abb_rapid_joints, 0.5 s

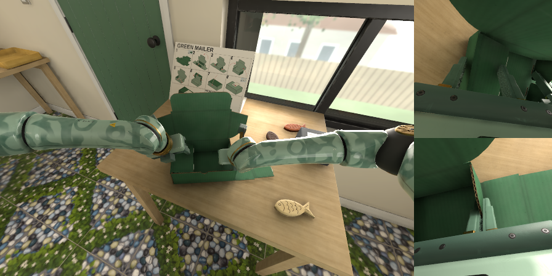R joints 89 29 -105 108 59 -84 115, 555 -90 23, 59 4 -81, 7 -100 1, 2. L joints 99 37 -106 113 73 -70 115, 537 102 65, 44 -21 -87, 7 -96 27, 56. Torso joints 249. Base. Head 0 46. Camera 184 0 505, 70 0 -72, 0 -100 0
T_ROB_R: MoveAbsJ [89.4,28.7,-105.0,107.9,58.9,-84.1,115.1], vmax, fine, tool0;
T_ROB_R: g_MoveTo 2.4;
T_ROB_L: MoveAbsJ [98.7,37.5,-105.5,113.4,72.9,-69.6,115.3], vmax, fine, tool0;
T_ROB_L: g_MoveTo 56.3;
Set_torso [248.8];
Set_base [0.0,0.0,0.0];
Set_head [0.1,45.7];

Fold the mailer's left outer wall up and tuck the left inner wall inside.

T_ROB_R: MoveAbsJ [89.1,28.5,-105.2,107.4,59.0,-83.8,114.7], vmax, fine, tool0;
T_ROB_R: g_MoveTo 0.1;
T_ROB_L: MoveAbsJ [98.6,29.0,-110.6,111.0,69.5,-84.6,125.4], vmax, fine, tool0;
T_ROB_L: g_MoveTo 42.2;
Set_base [0.0,0.1,0.0];
Set_head [0.0,45.8];
